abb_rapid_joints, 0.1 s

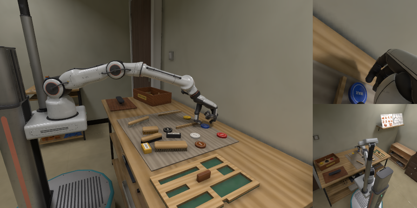R joints 22 67 39 -18 41 -18, 876 -340 29, -5 -18 -98, 97 -25 0, 32, tips 22 29 159, 23 103 160, 9 62 106, -14 57 94, -30 55 85. Torso joints 478. Base. Camera 203 -1056 440, 40 87 -29, 91 -41 1
MoveAbsJ [22.0,67.3,39.1,-17.6,41.3,-17.6], vmax, fine, tool0;
g_MoveTo 31.7;
Set_thumb [22.0,29.3,159.0];
Set_index [22.5,102.8,160.0];
Set_middle [8.7,61.8,105.7];
Set_ring [-14.0,57.3,94.1];
Set_little [-30.3,55.3,84.8];
Set_torso [477.6];
Set_base [0.0,0.0,0.0];

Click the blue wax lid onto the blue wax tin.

MoveAbsJ [21.9,67.7,39.9,-17.5,39.8,-16.7], vmax, fine, tool0;
g_MoveTo 31.3;
Set_thumb [22.1,29.3,158.4];
Set_index [22.5,103.0,160.0];
Set_middle [8.7,61.9,105.8];
Set_ring [-14.1,57.2,94.4];
Set_little [-29.3,55.4,84.3];
